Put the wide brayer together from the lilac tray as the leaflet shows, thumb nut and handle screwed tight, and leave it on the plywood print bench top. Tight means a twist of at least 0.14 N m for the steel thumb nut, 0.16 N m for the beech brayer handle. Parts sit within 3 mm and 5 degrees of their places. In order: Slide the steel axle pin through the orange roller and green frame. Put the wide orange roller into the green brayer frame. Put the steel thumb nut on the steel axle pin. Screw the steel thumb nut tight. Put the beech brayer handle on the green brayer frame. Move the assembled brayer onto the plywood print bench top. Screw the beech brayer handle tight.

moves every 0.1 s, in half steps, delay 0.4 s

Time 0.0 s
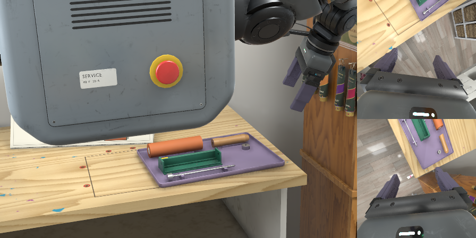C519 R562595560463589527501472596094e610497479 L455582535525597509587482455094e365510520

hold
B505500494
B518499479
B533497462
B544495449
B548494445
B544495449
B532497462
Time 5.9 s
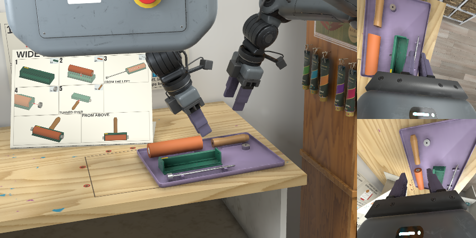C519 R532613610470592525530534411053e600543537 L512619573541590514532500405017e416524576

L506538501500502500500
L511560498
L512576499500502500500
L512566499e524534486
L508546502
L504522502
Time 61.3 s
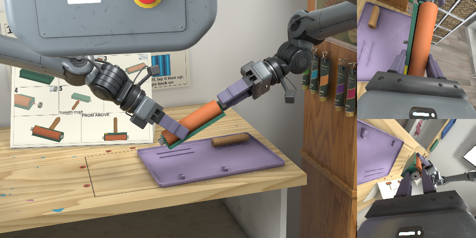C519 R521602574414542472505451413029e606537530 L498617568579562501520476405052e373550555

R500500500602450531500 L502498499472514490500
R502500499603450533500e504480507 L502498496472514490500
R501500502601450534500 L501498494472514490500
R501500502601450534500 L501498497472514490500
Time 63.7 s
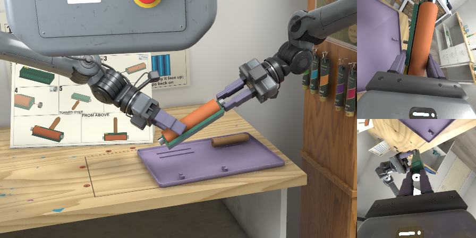C519 R522602575414542473546545424021e607533531 L499617567582551476504452412052e377550557

R500498500398550469500 L499500503528486510500
R500498500400550468500 L499500503528486510500e495502496
R500498500399550466500 L499500503528488510500
R498500501397550467500 L498500504527488511500
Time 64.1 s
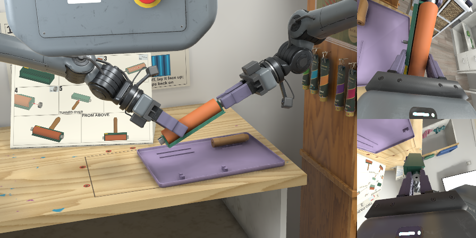C519 R522602575414542472513466407021e606537530 L498617568580560498517473405052e373551554

R500500500398550469500e496510498 L499498503527488511500
R500500500400550468500 L499498503528486510500
R500498500399550466500 L501496504528486510500
R500500500397552467500 L499498503528488510500
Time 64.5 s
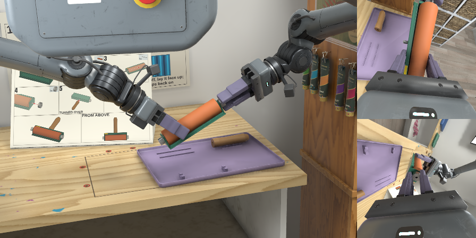C519 R522602575414543472470413460021e605540529 L498617569575563520529495405052e372552553

R500500500405548469500 L499498503525488510500
R500500500442530481500 L498498501516492506500
R500500500479510494500
R501500502497502499500
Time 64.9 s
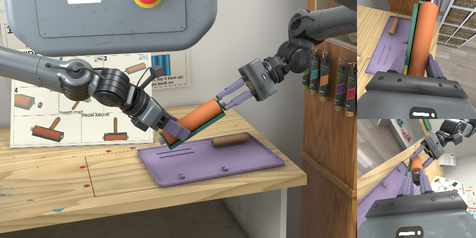C519 R521602575414542472449425543021e605543528 L497616570567562541539518409052e373557550

hold
hold
hold
hold
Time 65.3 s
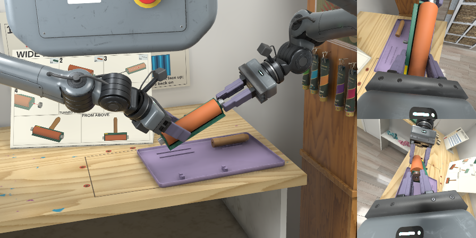C519 R521602574414542472451444567021e604544527 L497616570564561547541525412052e375559549

hold
R500500500
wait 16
R500500500497502499510
R500500500501498502508
R500498500539480512500 L502500499489506495500
R501498502580462524500 L503500498477512491500
R501500502598452531500 L502500499472514490500
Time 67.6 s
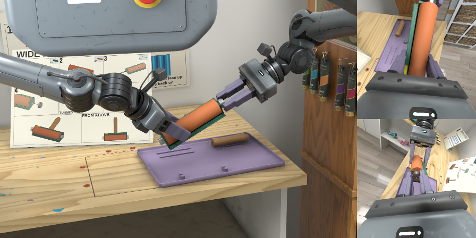C519 R521602574414542473451444567021e604544527 L497616570564561547541525412052e375559549

R498500501601450534500 L502500499470514491500
R498500501601450534500e506480506 L501500497470514491500
R500500500602450531500 L501498497472514490500
R501498502602450531500 L502498496472514490500
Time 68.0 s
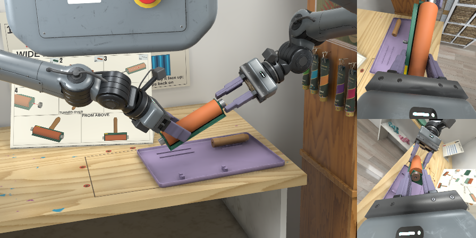C519 R522602575414543473450419531029e605542528 L498617569569563537537514408052e373556551

R500500500601450534500 L501500497472514490500
R500500500601450534500 L502498499472514490500
R502500499602450531500 L502498496472514490500
R500498500603450533500 L502498496472514490500
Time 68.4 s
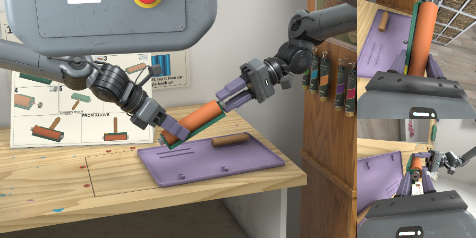C519 R521602575414542472477418448029e606538529 L498617569576564514526490404052e372552553

R500500500601450534500 L502500496472512490500
R500500500601450534500 L501498497472512490500
R500500500603452533500 L502498496472514490500
R500500500600452532500 L502498496473514489500
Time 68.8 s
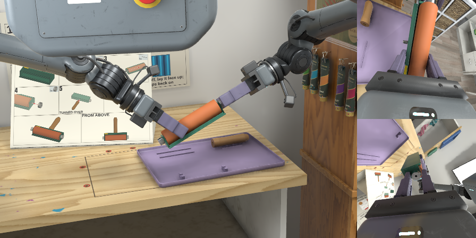C519 R521602575414542472521479404029e607536530 L498617568580559492514468406052e374550556

R502500499600450532500 L502498496472514490500
R500500500603450533500 L499498496472514490500
R501500502603450533500e503480505 L501496497472514490500
R500500500603450533500 L499498496472514490500
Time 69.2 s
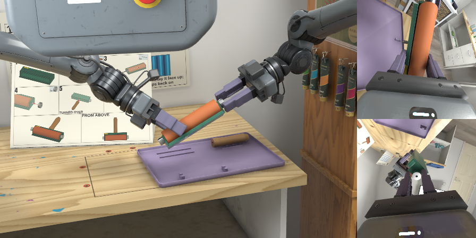C519 R521602574414542473549556433029e607533531 L499617567582549472502447415052e379551558

R501500502601450534500 L501496497473514492500
R500500500600450532500 L502496496473514492500
R500500500595454531486 L503496498475512490500
R502500499561470520500 L502498499484508494500
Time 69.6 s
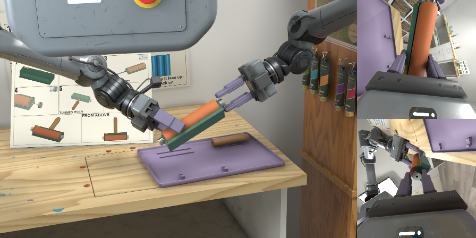C519 R521602574414542472540591513029e608530532 L499617566581535453489430429052e388552561

R500500500518492505500 L499498498496502498500
R498500501463518488500 L498500501511494502500
R500500500420540476500 L499500503523488506500
R499498498401548470500 L498500504527486508500
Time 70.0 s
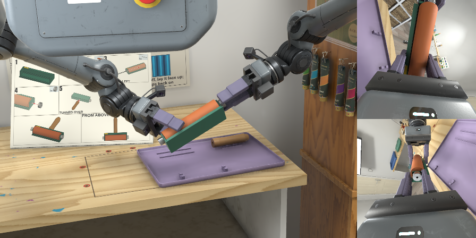C519 R522602574414542472505562578029e608528533 L499617565578520440479419445052e398552563

R499498498399548466500 L499500506529486507500
R498498501399550466500 L499502506529486507500
R498498501397550467500 L499502506527486508500
R500500500397550467500 L499502506528484510500
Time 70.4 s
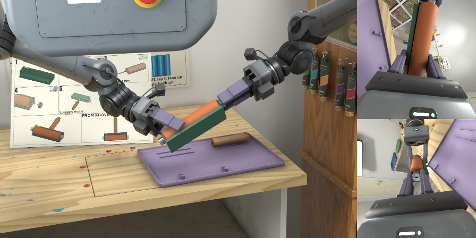C519 R522602574413542473525583550021e608530532 L499617565580529447484425436052e389552562

R500498500398550469500 L499500506528486510500
R499498498398550469500e499508496 L498500504528486510500
R499498498397550467500 L498500504528486510500
R498498501399548466500 L498500504525486510500
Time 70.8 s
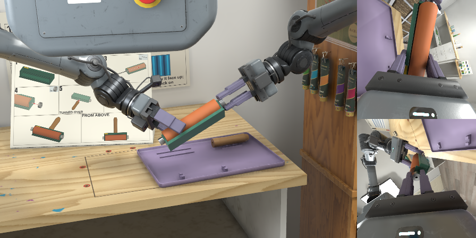C519 R522602575414542472550580467021e607533531 L499617566582544464496440420052e380551558

R498500501399548466500 L499502506527486511500
R500500500397550467500 L499502506528486510500
R499498498398550469500 L499500503528486510500
R500498500398550469500 L499500503528486510500
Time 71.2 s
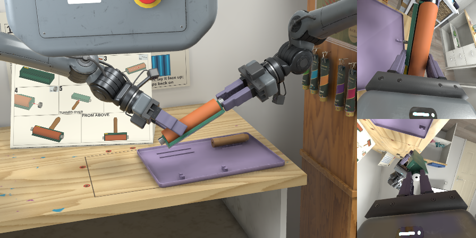C519 R521602574413542473537517409021e607535530 L498617567582555484509460409052e374551555

R500500500398550469500 L499500506528486510500
R500500500398550469500e497508499 L499500506528488510500
R500500500398550469500 L498498504528488510500
R500498500397550467500 L499496503528486510500
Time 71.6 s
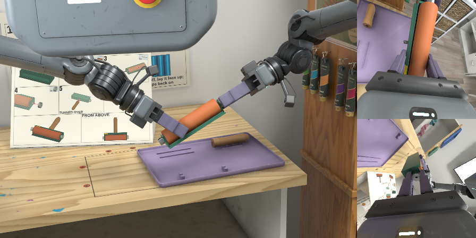C519 R521602574414543472496441420021e606538529 L498617568579562506522481404052e371552553

R500500500397550467500 L499496503528486510500
R500500500399550466500 L499498503528486510500
R500500500406546471500 L499498503525488510500
R500500500442530481500 L498498501516492506500
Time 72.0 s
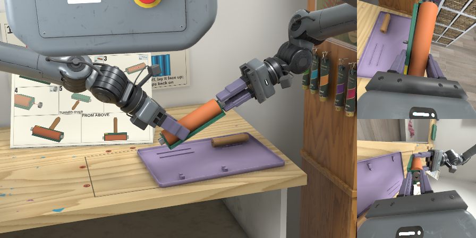C519 R521602575414542472459409491021e605541528 L498617569572564528533504406052e372556550

hold
R499500503497502499500
hold
R500498500
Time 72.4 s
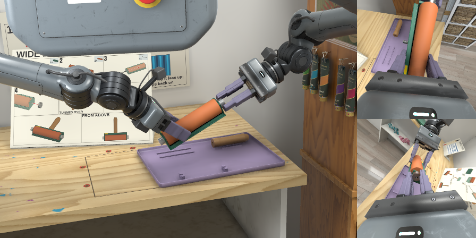C519 R521602574414542472451441564021e604544528 L497616570564561547541524412052e375561547

hold
hold
hold
hold
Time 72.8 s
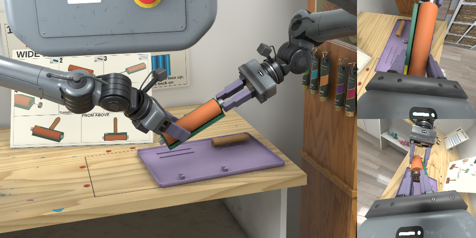C519 R521602575414542472451444567021e604544528 L497616570564561548541525413052e375561547

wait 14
R500500500497502499510
R500500500501500502508 L500500500497500499500
R500500500539480512500 L502500499489504498500
R501498502580460526500 L503500501481510493500
R501500502598452531500 L503498501477512491500
R498500501600452532500 L501500497476512492500
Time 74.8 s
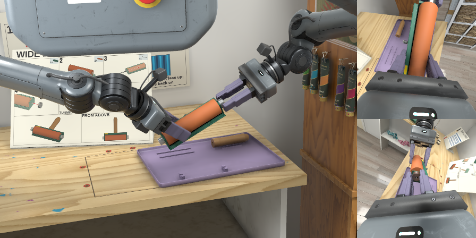C519 R521602574414542472451445568021e604544527 L497616570564561547541525412052e375560547

R500500500601450534500 L502498496476512492500
R500500500603450533500 L501500497476512489500
R500500500603450533500e508478504 L500500500476512489500
R500498500601450534500 L501500497476512492500
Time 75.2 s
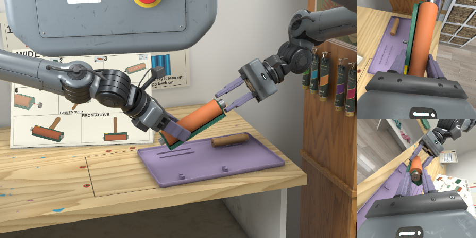C519 R521602575414542472454412510029e605541528 L498617569569564534536511407052e372557550

R501498502600450532500 L502498499476512492500
R500500500602452531500 L502498499477510491500
R500500500603450533500 L501498497477510491500
R502500499603450533500 L501498494476512492500
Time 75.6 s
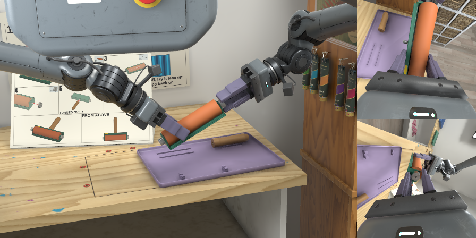C519 R521602574414542472488429431029e606538530 L498617569576564515527491404052e372553552

R501500502601450534500 L502496499476512492500
R500500500600450532500 L503498498477512491500
R500500500600450532500 L501500497477512491500
R500500500603450533500 L501498497477512491500
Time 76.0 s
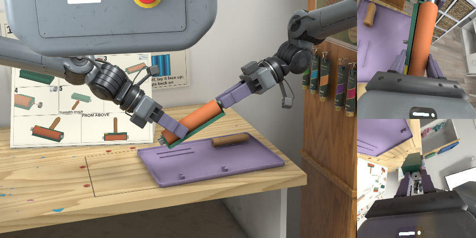C519 R521602574414542472530500405029e607535530 L498617568580560496517472406052e373552554

R500500500603450533500 L501498497477512491500
R502500499601450534500 L501498497476512492500
R500500500601450534500 L502496496476510492500
R501500502601452534500e503482505 L502496499477510491500
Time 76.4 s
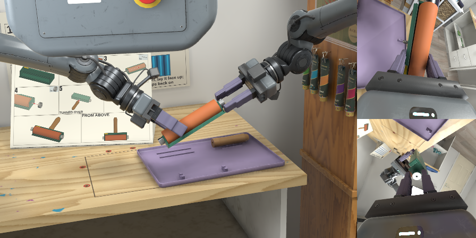C519 R521602574414542472551570450029e607533531 L498617567582553478506454411052e377552556

R500500500600452532500 L501500497477512491500
R500500500602450531500 L501500497476512492500
R500500500603450533500 L501498497476512492500
R501500502601450534500 L501496497476512492500
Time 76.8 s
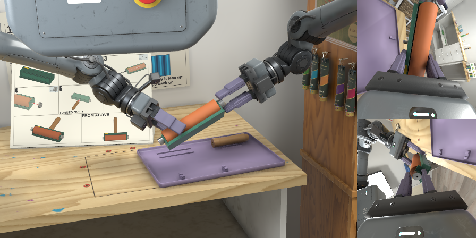C519 R521602574414542472532588534029e608530532 L499617566582543462496439421052e383552559

R501500502601450534500 L502496496477512491500
R500500500595454531486 L502498496477512491500
R500500500561470520500e500482507
R500500500526488507500 L500498500496502498500
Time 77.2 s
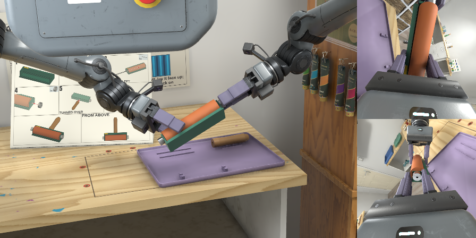C519 R521602574414542473490539591029e608527533 L499617566580530448485426435052e391553562

Re501486509
hold
hold
hold
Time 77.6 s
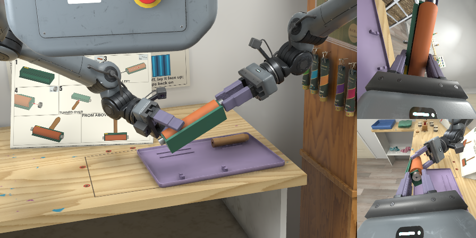C519 R522602575414542472462482591029e608524535 L499617565577519440478419446052e398553563

hold
hold
hold
hold
hold
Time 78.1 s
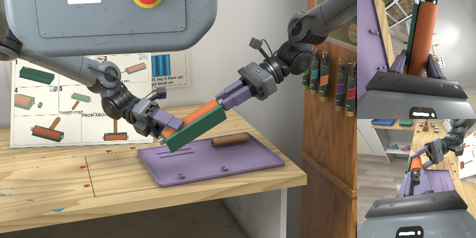C519 R521602574414542473462481590021e608523535 L499617565577519439478419446052e398553563

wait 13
R500500500458520487500 L501498502509494503500
R500500500415542472500 L499500503521490506500
R497500499400550468500 L497500502523488506500
R500498500398550469500 L499500503523488506500
R500498500397550467500 L501500504523488506500
R500498500399548466500 L499500506523488506500
R499500498400548468500 L498500504524488508500
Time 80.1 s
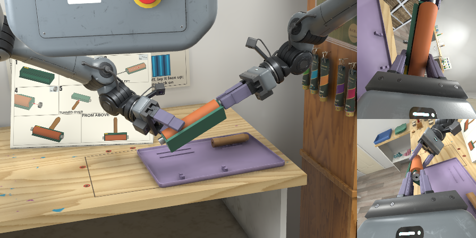C519 R521602574414542473487533593021e608525534 L499617566580529447485425435052e391553561

R500500500398550469500 L499500506524488508500
R500498500397550467500 L499500506523488506500
R498498501399550466500 L499500506523488506500
R499498498397550467500 L498500504524488508500
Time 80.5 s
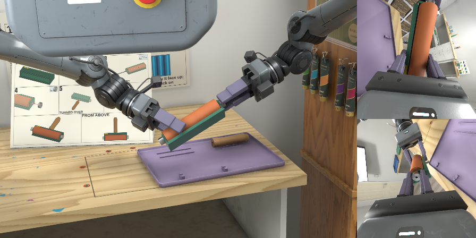C519 R521602574414542472530587540021e608528533 L499617566582543461495438421052e382552558

R499500498398550469500 L498500504523488509500
R500500500400550468500 L498500504523486509500
R498498501399548466500e497506499 L498500504523486509500
R500498500397548467500 L498500504523488509500
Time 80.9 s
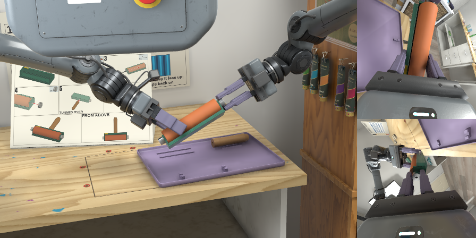C519 R521602574414542473550575456021e608530532 L499617567582553478505454411052e376552556

R500498500398550469500 L499500506523488509500
R500500500397550467500 L499502503523488509500
R499500498397550467500 L498500501523488509500
R500498500398550469500 L498500504523488509500
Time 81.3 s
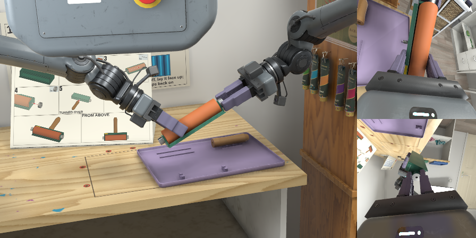C519 R521602575414542472533507406021e607533531 L498617568580560496517471406052e373552553

R500498500400550468500 L501500504524490508500
R500500500400550468500e498508501 L499500503524488508500
R500500500398550469500 L498498501523488509500
R500500500397550467500 L499498503523488509500
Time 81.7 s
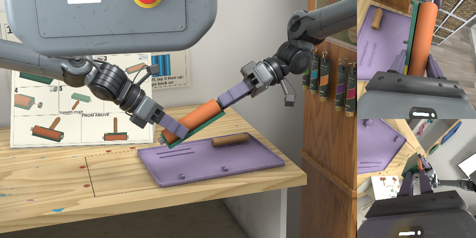C519 R521602574414542473491433426021e607536530 L498617569576563514527490404052e371554551

R500500500397550467500 L501498504524488508500
R500500500397550467500 L499498503525488510500
R500498500404548470500 L498496501523490509500
R500498500440530482500 L498498501513494506500
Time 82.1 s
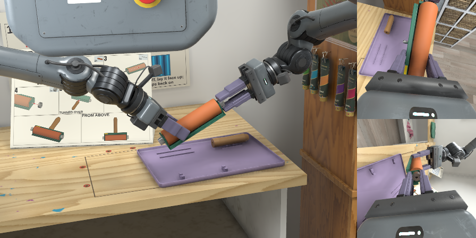C519 R521602574414543472455411501021e606538529 L498617569570563533535509407052e372558548

hold
R499500503497502499500
hold
hold
